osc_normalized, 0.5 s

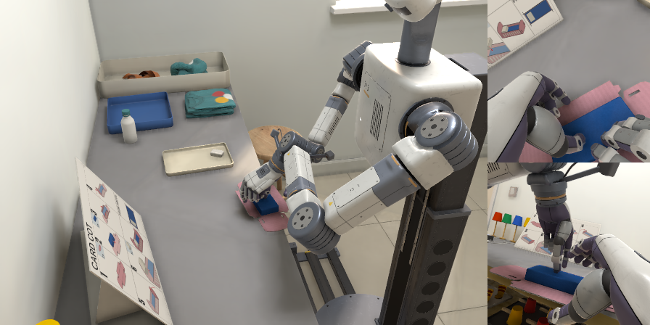R 318 -203 35, 51 68 -53, 63 12 77, 83, tips 13 -3 124, 21 96 125, 4 96 125, -12 96 122, -28 96 107. L 403 -153 40, 3 -18 -98, -98 -18 0, 31, tips 15 -15 124, 15 -80 125, 6 -44 74, -10 -40 66, -22 -38 59. Base. Camera 601 970 917, -12 -83 -55, -99 16 -2

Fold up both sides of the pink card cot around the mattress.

[0.111, 0.021, -0.068, 0.001, -0.007, -0.003, -0.73, 0.000, 0.000, 0.000, 0.000, 0.000, 0.000, 0.000, 0.000, 0.000, 0.000, 0.000, 0.000, 0.000, 0.000, 0.000, 0.000, 0.000, 0.000, 0.000, 0.000, 0.000, 0.16, 0.001, 0.009, 0.002, 0.000, 0.000, 0.000, 0.000, 0.000, 0.000, 0.000, 0.000, 0.000, 0.000, 0.000, 0.000, 0.000, 0.000, 0.000]
